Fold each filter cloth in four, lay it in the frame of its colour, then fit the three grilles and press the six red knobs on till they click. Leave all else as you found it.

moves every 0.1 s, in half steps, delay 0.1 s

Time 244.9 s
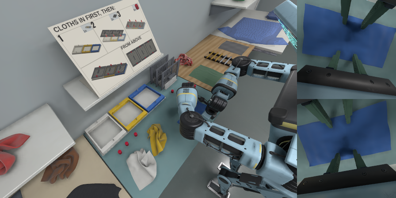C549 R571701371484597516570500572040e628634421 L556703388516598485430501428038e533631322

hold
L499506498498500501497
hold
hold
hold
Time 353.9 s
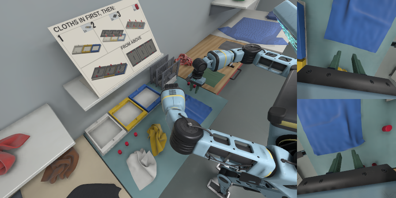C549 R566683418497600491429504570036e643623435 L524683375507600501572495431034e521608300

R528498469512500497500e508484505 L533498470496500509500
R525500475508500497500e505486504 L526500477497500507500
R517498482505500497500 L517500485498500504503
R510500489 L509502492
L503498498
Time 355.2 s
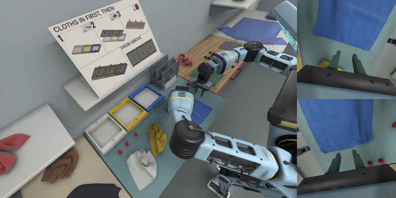C549 R572682411500600500429500570036e645619437 L531683368500600499572499431037e520605296

R502518499500502500500 L505518511501504502500
R503528501502504499500 L508528516501504502500e506508525
R501536502503504501500 L509534522500506500500
R503538501501504502500 L509538522500506500500
R504538500500504500500 L510538520502506499500
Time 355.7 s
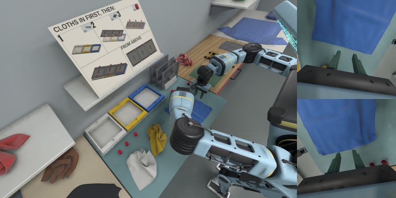C549 R573689411500600501430500572036e645624436 L533690373500600499569500428037e521608302

R502536499500504500500 L506536513
R499532498 L503532508501502502500
R500528500 L502528503
R500524500 L501524502
R500518500 L500518500
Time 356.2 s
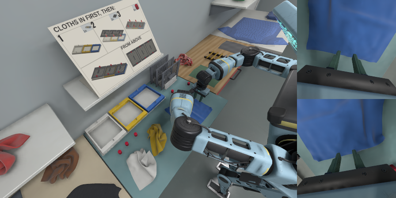C549 R573698411500600500432500573036e645628436 L534699375500600500567500426037e522614305

R500512500 L500512500
R500506500 L500506500
R500504500 L500504500
hold
hold
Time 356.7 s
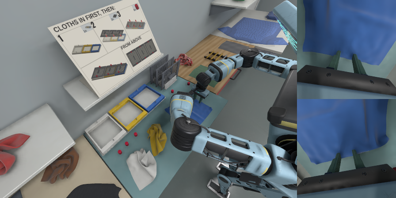C549 R573701411500600500432500573036e644629435 L534701375499600500567501426037e522615305

hold
L500500500
R500502500 L500502500
R500504500 L500504500
R500506500 L500506500
R500506500 L500506500
R500506500 L500506500
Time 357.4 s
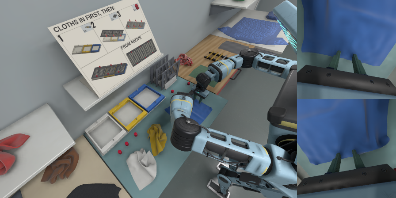C549 R573702411500600500432500573036e644630435 L534703375499600500567500426037e522615305

R500504500 L500506500
R500504500 L500504500500500500497
L500504500500500500509
R502506499 L500506500
hold
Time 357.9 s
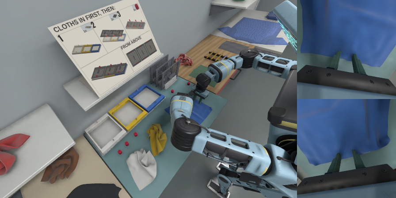C549 R573702411500600501432500573036e644630435 L534703375499600500567501426036e522616306

R500504500
hold
hold
R500504500500500500494 L500506500499500498494
hold
L499504498
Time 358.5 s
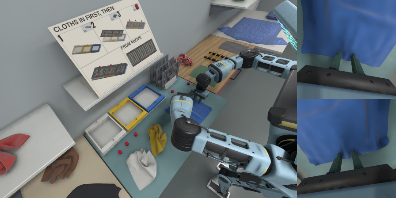C549 R573702411500600501432499573030e644630435 L534703375500600500567500426030e522616306

hold
R500506500500500500494 L500504500500500500494
hold
R502504499 L501506497
hold
R500504500499500498494 L499504498499500498494
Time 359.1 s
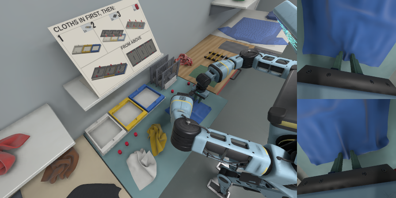C549 R573702411500600501432499573024e644630435 L534703375499600501567501426024e522616305

hold
L500506500
hold
R500506500500500500494 L499504498500500500494
hold
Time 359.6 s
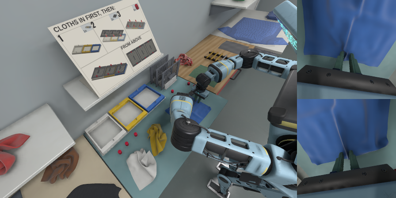C549 R573702411500600501432500573013e644630435 L534703375500600500567501426012e522616305

L500506500
hold
R501504502500500500496 L500506500500500500496
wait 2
R500506500 L501504497
R500506500499500498495 L499504498499500498495
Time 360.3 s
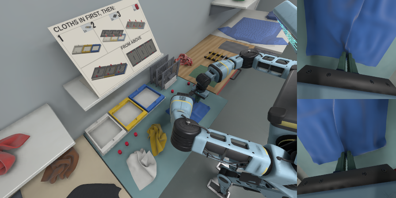C549 R573702411500600501432499573007e644630435 L534703375499600501567501426007e522616305

hold
L500506500
R503504501
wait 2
R500504500
hold
L500504500
R500498500 L500498500
R502488499 L502490499
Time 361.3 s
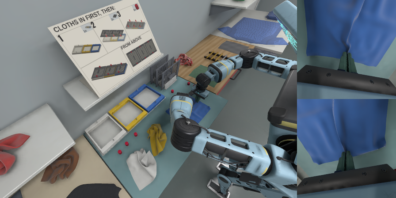C549 R573702411500600501432500573003e644631435 L534703375500600500567500426002e522616305

R502476499 L501476497
R502462499 L502460496500498500500
R499452498 L502452496
R499446498 L502448496
R501444497498498501500 L502444496500498500500e500466493
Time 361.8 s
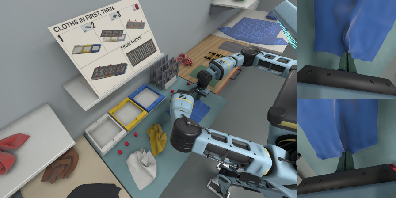C549 R573693411500600500432500573003e645625436 L534694374500600500568500427002e521611302

R502442499 L504444495
R505446497e502466503 L506446494498498501500
R503446493 L506446491
R507450489500498500500 L510450486500498500500
R514458482 L518458479
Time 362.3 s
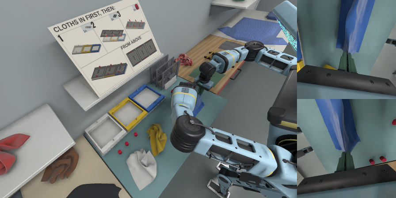C549 R574679410500600500431500573003e646618437 L536680373499600500569500428002e521604300

R520462478500498500500 L524462474499498498500
R525466472500496500500 L528464469499496498500e499474475
R528468469 L531468467e499474475
R527472467499498498500e507488503 L532472464498498501500e500478474
R528476466499498498500e507486503 L533478463498498501500e499482475
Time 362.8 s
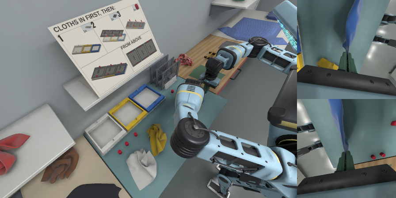C549 R580667402499600500429499571003e649612439 L543669365500600500571500430002e521596292

R534482464e509486504 L535484462e499488475
R536486463 L538486462e500486477
R539496461 L541496460
R539498461 L539498461500498500500
R539500461500498500500 L539500461
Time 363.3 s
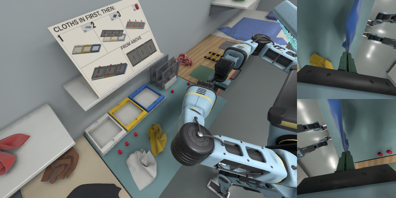C549 R589664393500600500429500570003e651610440 L552665355500600500572500430002e520594287

R541500460 L541502460
R541500460 L541500460
R539500461 L539500461e503488489
R538500462e495494496 L536500463
R534500467e495492496 L534500467
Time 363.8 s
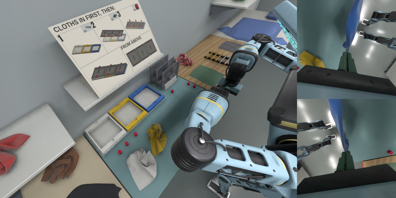C549 R601664381499600500428499570003e652610440 L564665343500600500572500431002e521591282

R526500474e495494496 L526500474
R518500484e499496498 L515500483
R509500492 L507500493
L503502498
hold
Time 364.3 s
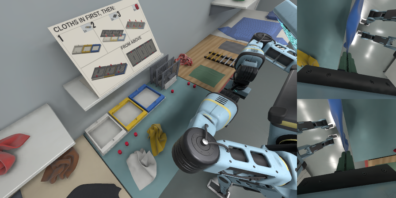C549 R607664376499600500428500570003e651609439 L570665338500600500572500431002e521590282

R499500498
hold
hold
hold
hold
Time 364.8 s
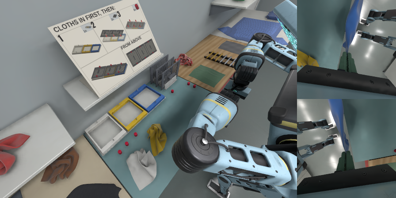C549 R606664376500600500428500570003e651609439 L570665338500600500572500431002e521590282

hold
hold
hold
hold
R502502499 L502504499
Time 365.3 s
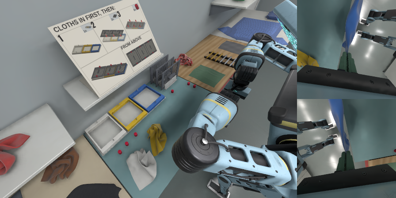C549 R606664376500600500428500570003e651609439 L570665338500600500572500431002e521590282

R505510497 L506510494
R509518492 L508516490
R511528488 L511526488
R511538488 L513536490
R509546492 L509546492501502502500
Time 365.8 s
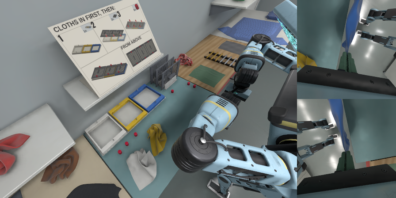C549 R608669374499600500428500570003e650612439 L572670336500600500572500431002e520593283

R507548496 L504550495
R502550499 L502550499502500499500
R498550504499500498500 L499548503
R493546507 L493544507499500498500
R487542513499500498500 L485540514
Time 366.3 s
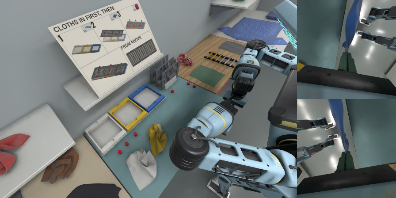C549 R609681374500600499428501570003e650620439 L573682336500600500572500430002e519600286

R480534522498500497500 L478534521498500497500e498514508
R473526529495500496500e507508503 L474526526495500496500
R468522532495500496500 L470520531495500496500
R465518531496500498500 L467518535497500495500
R469524529494500494500 L467522530493500493500
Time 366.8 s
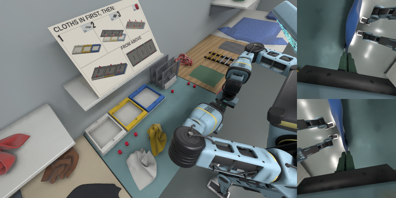C549 R603689380503600497428505570003e651624440 L566690342503600497571496430002e518604290

R465516531493500493500 L468516532493500493500
R468514532492500491500 L468514532493500493500
R468512532490500492500 L468510532492500491500
R470510531489500490500 L470508531491498489500
R469508529491500489500 L470508531488498489500
